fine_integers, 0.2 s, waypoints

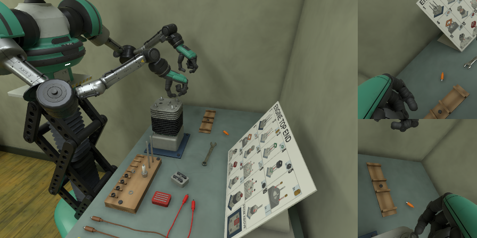R 513 101 228, 6 2 -100, 75 66 5, 3, tips 18 32 107, 19 57 109, 6 44 65, -11 43 57, -22 41 52. L 502 305 273, 0 0 -100, -98 18 0, 10, tips 18 -29 106, 17 -64 108, 6 -43 74, -10 -40 66, -22 -39 59. Base. Camera 747 -676 582, -25 83 -49, 96 28 -1
51251,10094,22788,12848,28181,577,312,1750,3214,10695,1875,5660,10928,645,4393,6521,-1051,4259,5742,-2201,4103,5235,50229,30451,27299,20049,-24127,20,972,1764,-2921,10641,1750,-6440,10805,650,-4346,7373,-1004,-4013,6571,-2155,-3883,5923,0,0,0

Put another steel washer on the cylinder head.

51099,10143,22437,12768,28011,732,0,1684,3474,10454,1958,5143,10620,633,4394,6559,-1018,4228,5778,-2148,4125,5295,50239,30435,27298,20051,-24127,17,998,1760,-2863,10641,1729,-6424,10793,647,-4356,7395,-1005,-4011,6580,-2128,-3886,5931,0,-9,-1
